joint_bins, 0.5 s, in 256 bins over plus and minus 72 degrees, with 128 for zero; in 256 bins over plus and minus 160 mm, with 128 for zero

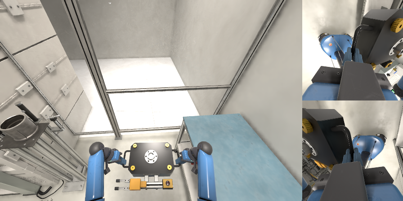R joints 13 -5 106 30 -105 -7, 406 -180 125, 1 49 -87, 2 -87 -49, 12. L joints 14 -4 105 30 -105 -7, 405 182 122, 1 -50 -87, -2 -87 50, 12. Torso joints 845. Base. Head 0 42. Camera 120 0 927, 74 0 -67, 0 -100 0

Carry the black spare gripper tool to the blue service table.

128 128 128 128 128 128 0 128 128 128 128 128 128 0 128 139 128 128 128 128
